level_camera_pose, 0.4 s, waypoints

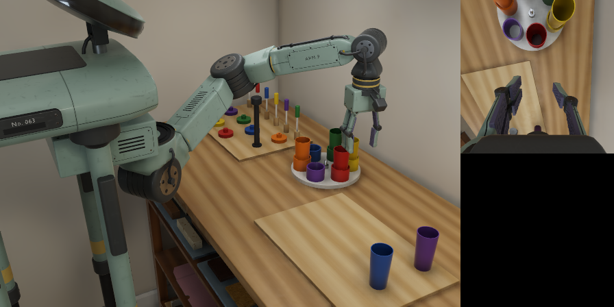R 308 577 1176, 0 100 0, 97 0 25, 58. Base. Camera 747, -2 45 89, 100 3 0
R577644544500600500597500525058 B500500500

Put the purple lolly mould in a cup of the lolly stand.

R588643504500600500598500522058
